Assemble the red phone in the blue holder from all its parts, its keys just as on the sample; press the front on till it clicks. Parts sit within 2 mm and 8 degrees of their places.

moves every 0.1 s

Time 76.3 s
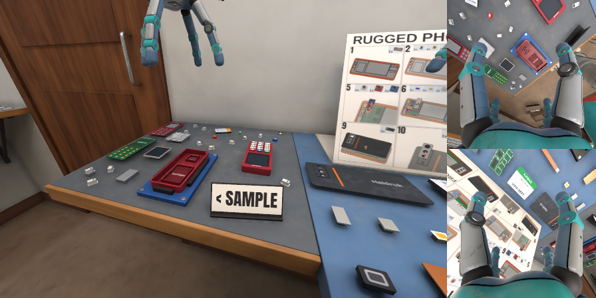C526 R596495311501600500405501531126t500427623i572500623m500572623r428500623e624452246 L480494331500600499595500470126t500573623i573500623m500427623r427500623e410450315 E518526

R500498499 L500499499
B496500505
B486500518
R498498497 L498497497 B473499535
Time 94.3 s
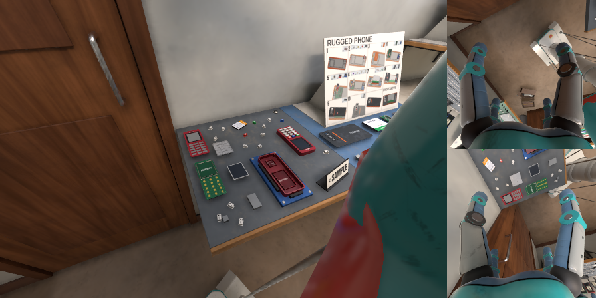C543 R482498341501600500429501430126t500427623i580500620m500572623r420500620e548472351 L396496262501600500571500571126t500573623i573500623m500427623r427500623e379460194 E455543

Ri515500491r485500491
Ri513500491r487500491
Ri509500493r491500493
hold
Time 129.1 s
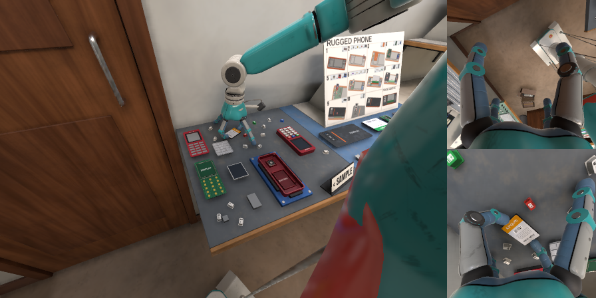C543 R507594369501600501431501428051t500467614i593500611m500531613r410500614e563502345 L396496262501600500571500571126t500573623i573500623m500427623r427500623e379460194 E455543

R500499499i497500502
Ri499500500m500499499
Rt500502499i499500500m500499499
R501498499m500498499
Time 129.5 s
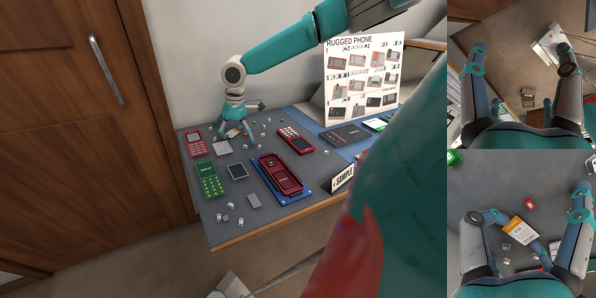C543 R507594368501600500431501428050t500467614i590500613m500530612r410500614e563502345 L396496262501600500571500571126t500573623i573500623m500427623r427500623e379460194 E455543

hold
R501498500t500502499m500497499
Rt500502498i501500500
hold
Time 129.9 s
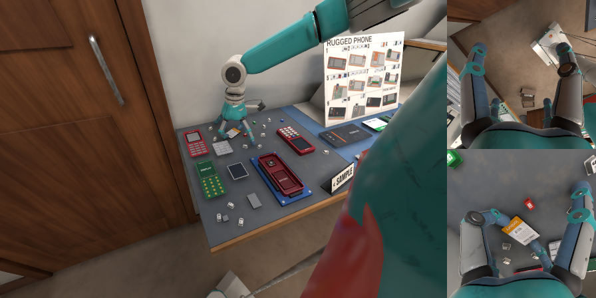C543 R507594368501600500431500428048t500468612i590500613m500530611r410500614e563502345 L396496262501600500571500571126t500573623i573500623m500427623r427500623e379460194 E455543

hold
R500494499e499494502
R500489499
R500482499
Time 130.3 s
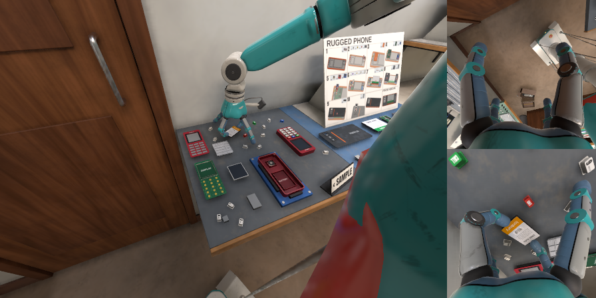C543 R507592368501600500430501428048t500468612i590500613m500530612r410500614e563500346 L396496262501600500571500571126t500573623i573500623m500427623r427500623e379460194 E455543

R502478497500502500500
R507481490500511500500
R512489481501521500500
R518495470502532499500
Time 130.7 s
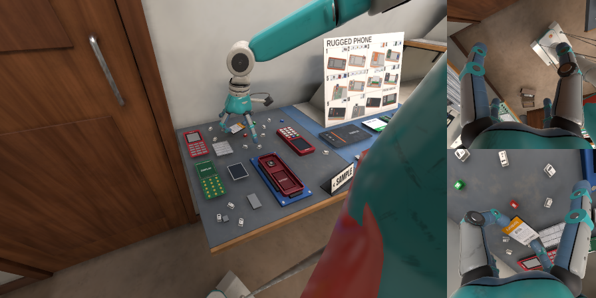C543 R511585362501600502416502446048t500468612i590500613m500530612r410500614e569496346 L396497262501600500571500571126t500573623i573500623m500427623r427500623e379460194 E455543

R523497461502542499500
R527498456502548499500
R527499455501550498500
R527499454501551498500
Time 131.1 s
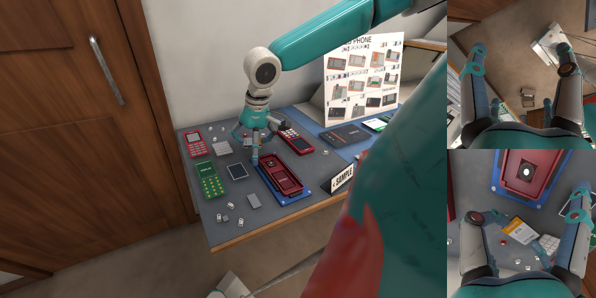C543 R522585343505600503401504515048t500468612i590500613m500530612r410500614e581496343 L396496262501600500571500571126t500573623i573500623m500427623r427500623e379460194 E455543

R527499455501551498500
R527499455501551497500
R526499456500550497500e519506489
R524498461500544498500
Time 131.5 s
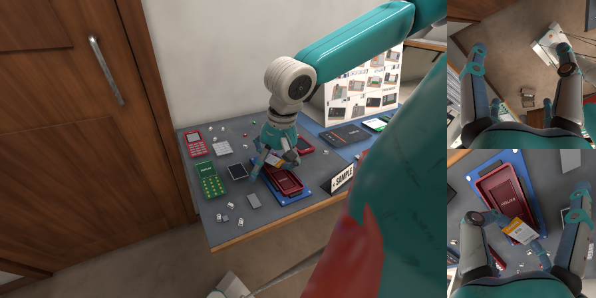C543 R533585324509600500438506578048t500468612i590500613m500530612r410500614e590498338 L396496262501600500571500571126t500573623i573500623m500427623r427500623e379460194 E455543

R520499468500537498500
R513501479499524499500
R506502489499512500500
R502501496
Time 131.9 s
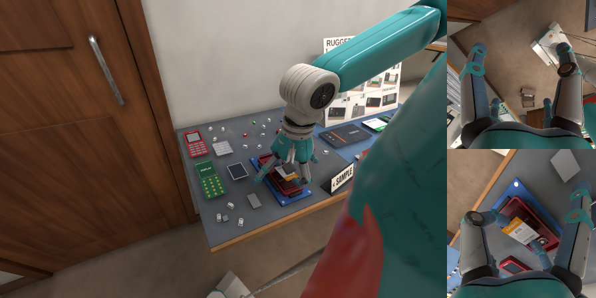C543 R538586316509599496465507593048t500468612i590500613m500530612r410500614e595500334 L396496262501600500571500571126t500573623i573500623m500427623r427500623e379460194 E455543

hold
hold
R501504499501500500500
R501509499502500501500
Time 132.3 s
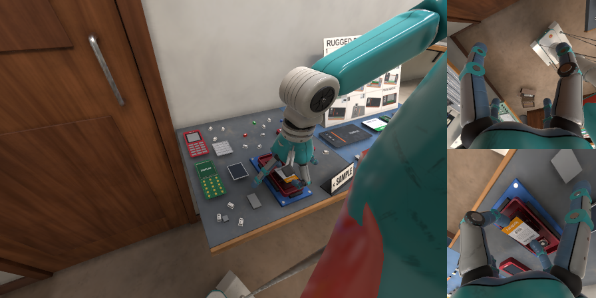C543 R538587316509600497465506594048t500468612i590500613m500530612r410500614e595501334 L396496262501600500571500571126t500573623i573500623m500427623r427500623e379460194 E455543

R501509500
R500507500
R499504500
R499501500500500501500
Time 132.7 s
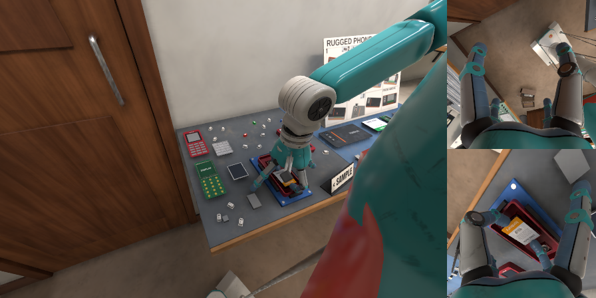C543 R538590316508600498465505594048t500468612i590500613m500530612r410500614e595503333 L396496262501600500571500571126t500573623i573500623m500427623r427500623e379460194 E455543

R499499500500500503500
R500498500500500504500t500501500m500498499r498500498
Rm500499500r499500499
Rt500499501m500501500r499500500
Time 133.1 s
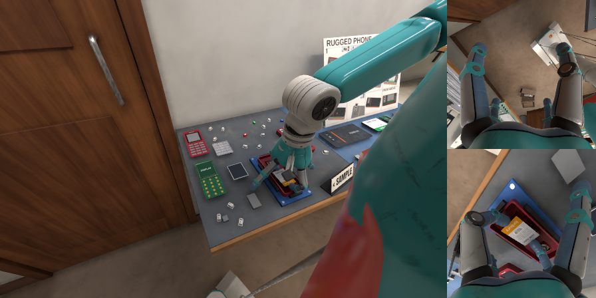C543 R538590316505600498465504594048t500468612i590500613m500530612r411500615e597502332 L396496262501600500571500571126t500573623i573500623m500427623r427500623e379460194 E455543

Rt500498502m500503501r499500499
hold
Rt500500501i502500498m500503502r497500498
Ri504500497r495500496
